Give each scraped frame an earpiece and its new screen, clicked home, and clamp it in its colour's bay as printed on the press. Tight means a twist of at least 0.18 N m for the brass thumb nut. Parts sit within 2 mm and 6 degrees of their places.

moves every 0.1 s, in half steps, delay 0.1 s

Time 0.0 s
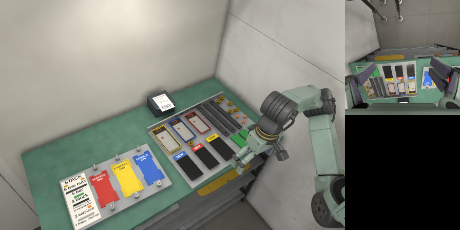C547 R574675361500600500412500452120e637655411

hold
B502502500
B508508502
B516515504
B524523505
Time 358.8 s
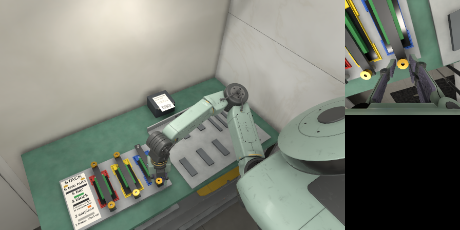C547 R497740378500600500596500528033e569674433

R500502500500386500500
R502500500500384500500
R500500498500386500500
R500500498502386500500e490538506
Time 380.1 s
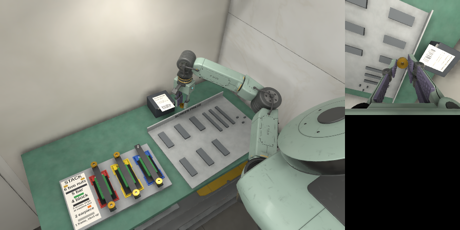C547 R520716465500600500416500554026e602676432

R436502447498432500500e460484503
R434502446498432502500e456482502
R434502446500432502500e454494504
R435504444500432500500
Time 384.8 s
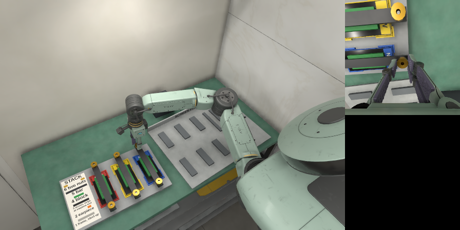C547 R471739423500600500466500594026e561679433

R500502500500616498500e499486496
R500502502500616500500
R500502502500616500500
R500502502500616500500
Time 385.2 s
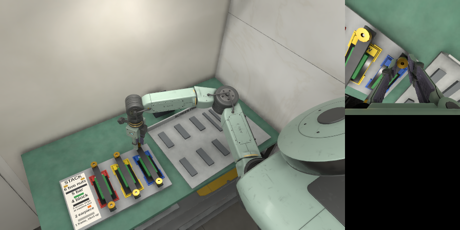C547 R471739423500600500547500588026e561676432

R500502500500616500500
R500502500500614500500
R500502502500614500500e500504502
R500502502500616500500
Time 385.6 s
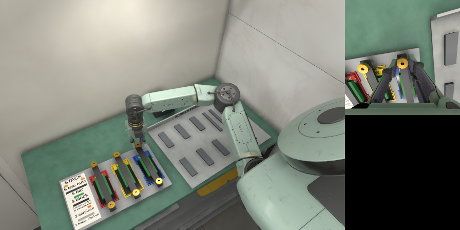C547 R471739423500600500597500524026e561670431

R500502502500614500500e500494498
R500502502500616500500e500504502
R500502502500618500500
R500502502500608500507
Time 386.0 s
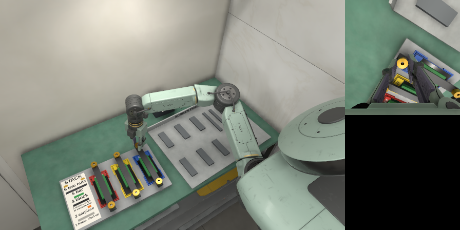C547 R471739423500600500583500444026e561671431

R500502500500570500500
R500502502500520500500
R500500502500460500500
R498500500500412500500
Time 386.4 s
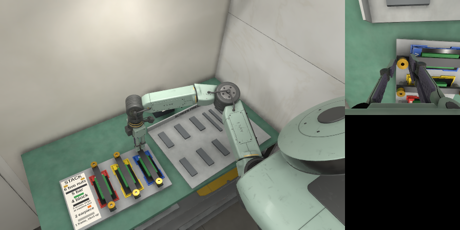C547 R471739423500600500557500418033e561669430

R500500500500388500500
R500500500500384500500
R500500500502384500500e500528508
R498502498500386500500
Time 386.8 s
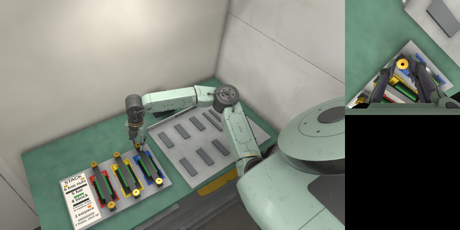C547 R471739423500600500599500483033e561673432

R500500498500386500500
R500500500500386500500
R500500500500384500500
R500502500500384500500
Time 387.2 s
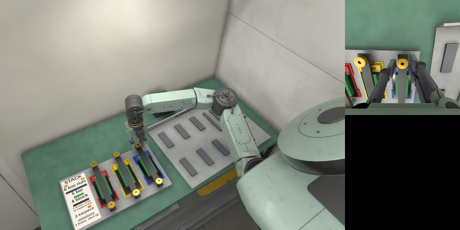C547 R471739423500600500579500561033e561679433

R500500500500384500500
R502500498500384500500
R500500498500384502500
R500500500500384502500
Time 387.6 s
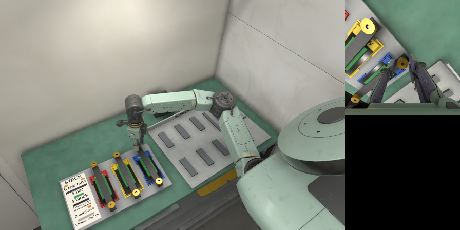C547 R471739422500600500507500600033e560682434

R500502502500386500500
R500502500502384500500
R500500500502384500500
R502500500500388500500
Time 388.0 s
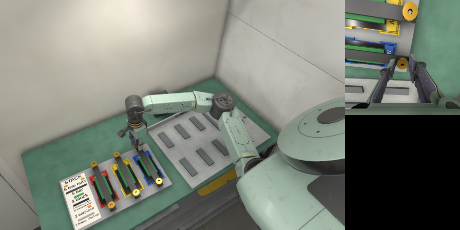C547 R471740422500600500431500572033e560686435

R500502500500386500500
R500502502500384500500
R500500502500384500500e498516502
R500500500500386500500
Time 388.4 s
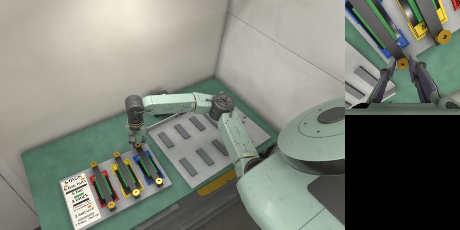C547 R471740423500600500400500498033e560688435

R500500500502386500500
R500500500502384500500
R500500500500384500500
R500500500500392500491
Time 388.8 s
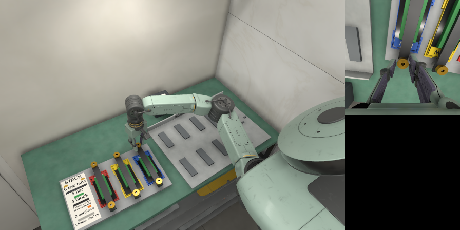C547 R471740423500600500434500425033e560691435

R500500502500430500500
R500500500500470500500
hold
hold
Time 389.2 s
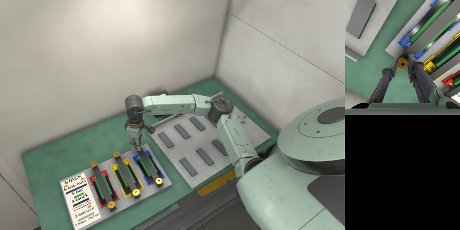C547 R471740423500600500471500404026e559692435

hold
hold
R502500500500548500500
R502500500500594500500e500498500
R502502500500612498500
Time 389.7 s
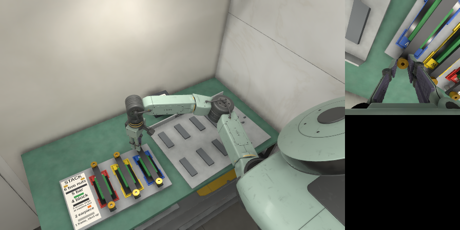C547 R471740423500600500451500413026e560691435

R502502500500616500500
R502500500500616500500
R500500500500616500500
R500500500498614500500
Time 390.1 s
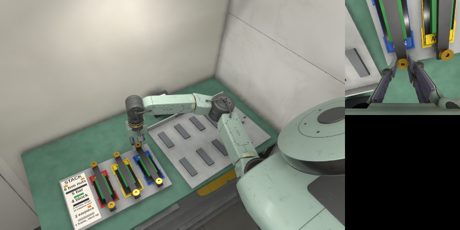C547 R471740423500600500403500477026e560690435

R500500500498616500500
R500500500500616500500
R500500500500618498500
R500500500500616500500e502490498
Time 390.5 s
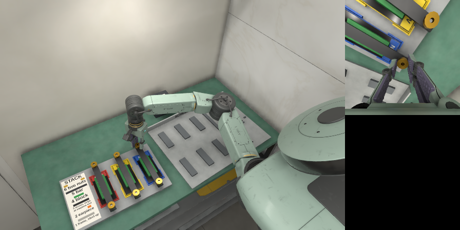C547 R471740423500600500418500557026e560687435

R500500500500614500500
R498500500500614500500
R498500500500614500500
R498500500500616500500
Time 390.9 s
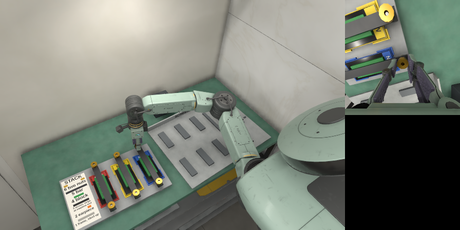C547 R471740422500600500486500599026e560685434

R498500502500616500500
R500500502500618500500e498488498
R500500502500614500500
R500500502500616500500
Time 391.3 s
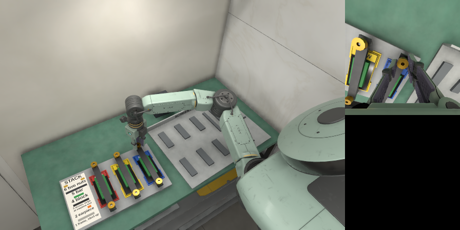C547 R471740422500600500564500577026e561681434

R500500502500616500500
R500500502500616500500
R500500502500616500500
R500500502500616500500
